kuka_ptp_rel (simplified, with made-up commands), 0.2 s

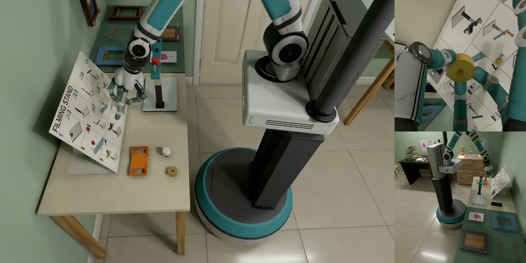R joints -9 26 119 0 13 23, 602 90 961, 36 6 -93, 91 -25 34, 30, tips 0 -22 146, 90 -29 145, 14 18 146, -14 20 146, -91 -30 145. Torso joints 739. Base. Camera 281 753 1647, 3 -62 -78, -99 -11 5

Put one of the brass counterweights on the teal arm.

PTP_REL {A1 1.62, A2 -4.98, A3 0.44, A4 0.38, A5 3.73, A6 -6.77}
GRIP(15.6)
